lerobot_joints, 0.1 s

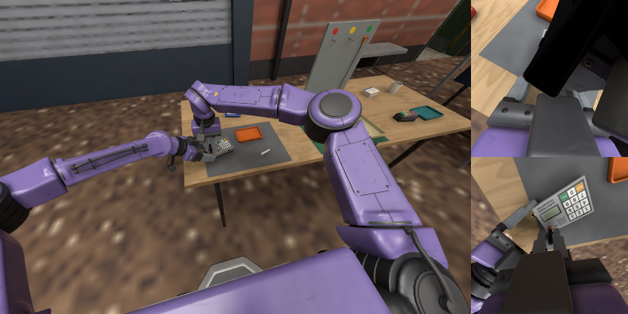R joints 110 12 70 72 84 98 -151, 558 -21 892, 0 0 -100, -7 -100 0, 18. L joints 98 35 69 94 -55 -32 -18, 577 -7 845, 26 -69 -67, -94 -35 0, 71. Torso joints 636. Camera 125 -18 1347, 61 -15 -78, -24 -97 0
{"right_j1.pos": 109.7, "right_j2.pos": 11.8, "right_j3.pos": 69.6, "right_j4.pos": 72.3, "right_j5.pos": 83.9, "right_j6.pos": 97.6, "right_j7.pos": -150.8, "right_grip.pos": 19, "left_j1.pos": 98.5, "left_j2.pos": 34.9, "left_j3.pos": 68.8, "left_j4.pos": 93.9, "left_j5.pos": -55.3, "left_j6.pos": -32.4, "left_j7.pos": -18.4, "left_grip.pos": 75, "t1.pos": 636.2}

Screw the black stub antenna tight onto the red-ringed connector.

{"right_j1.pos": 109.7, "right_j2.pos": 11.9, "right_j3.pos": 69.6, "right_j4.pos": 72.5, "right_j5.pos": 83.8, "right_j6.pos": 97.5, "right_j7.pos": -150.6, "right_grip.pos": 12, "left_j1.pos": 98.4, "left_j2.pos": 35.1, "left_j3.pos": 68.9, "left_j4.pos": 94.0, "left_j5.pos": -55.3, "left_j6.pos": -32.3, "left_j7.pos": -18.6, "left_grip.pos": 65, "t1.pos": 636.3}
